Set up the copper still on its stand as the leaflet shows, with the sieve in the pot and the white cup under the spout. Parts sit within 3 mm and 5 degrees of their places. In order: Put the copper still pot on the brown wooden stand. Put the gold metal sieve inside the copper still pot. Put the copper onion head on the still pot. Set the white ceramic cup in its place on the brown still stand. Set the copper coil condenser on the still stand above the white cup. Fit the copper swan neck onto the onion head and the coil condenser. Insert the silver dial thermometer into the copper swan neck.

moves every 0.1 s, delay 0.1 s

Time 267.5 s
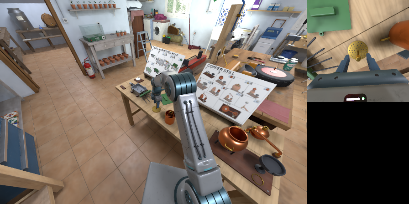C545 R506662400500600500538500408050e526560326

R500500500500500500460
R500500500500500500460
R500500500500500500461
hold
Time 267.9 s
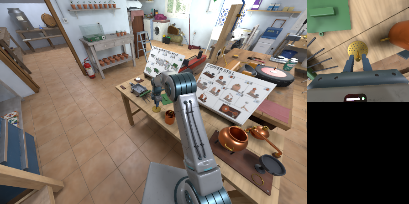C545 R507662400500600500538500408013e525560326

hold
hold
R501492499
R503483498
R509471495500499500500
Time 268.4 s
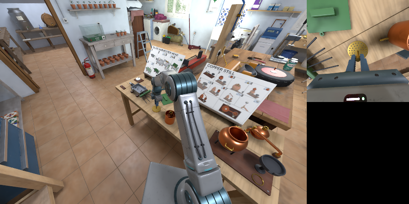C545 R507660400500600500538500408013e526559325

R516463491
R523459486500498500500
R528459483
R531462481500498500500
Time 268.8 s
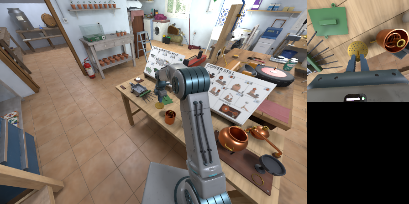C545 R515644395500600500540501408013e530550318

R534465479499498500500
R536468477499498500500
R538471475500497500500
R539474474500497500500
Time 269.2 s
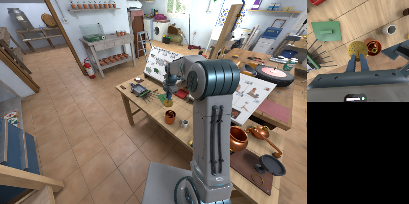C545 R530629386500600500543501410013e537539306

R540476472499497500500
R541479471499497500500
R541482471500497500500
R541485470500497500500
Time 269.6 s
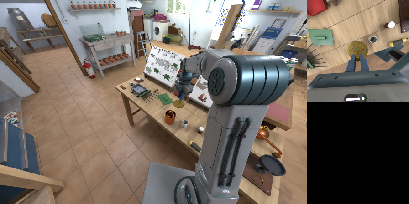C545 R547619374499600500548501412013e544532292

R541487469499497500500
R542490469499497500500
R542492468500497500500
R542493468500497499500
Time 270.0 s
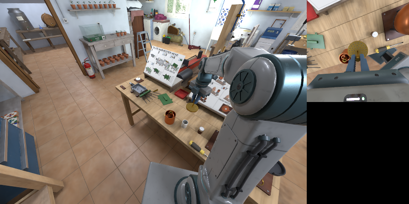C545 R566614360499600500552501414013e548527280

R542494467500497499500
R542496467499497500500
R542497467499497500500
R542499467500498500500
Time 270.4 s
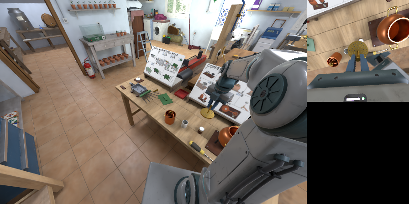C545 R584612346499600500556501417013e550525271

R541500466500498500500
R541501466500498500500
R540503467500498500500
R538506469
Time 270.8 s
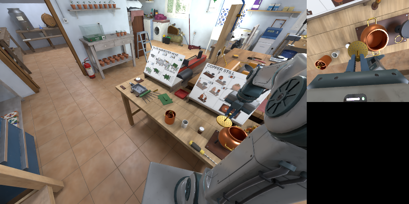C545 R603613331499600501558502419013e552525266

R535507472499499499500
R527508479499499499500
R518507486500499500500
R509504493500499500500
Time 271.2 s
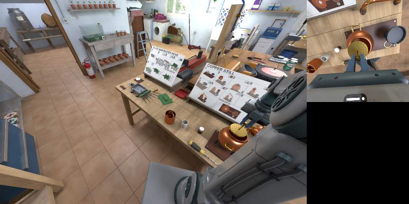C545 R616616320499600501560501420013e554525266

hold
R500500500
hold
R500501500
R499504500500500499500
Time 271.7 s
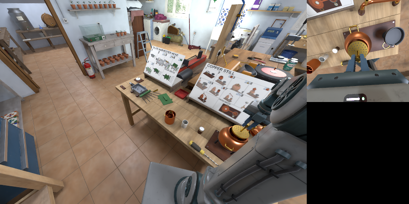C545 R618617319499600500560501420013e555525267

R499509500501500498500
R499512501
R500514501
R500515500
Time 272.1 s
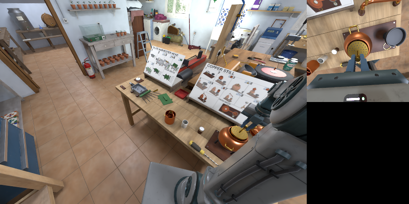C545 R617620320501600501561500420013e555525267

R500516500
R500521500
R500525500
R500527500
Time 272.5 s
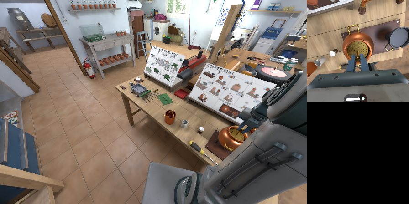C545 R617628320501600501560500420013e557526271

R500527500
R500523500
R500517500
R499509499
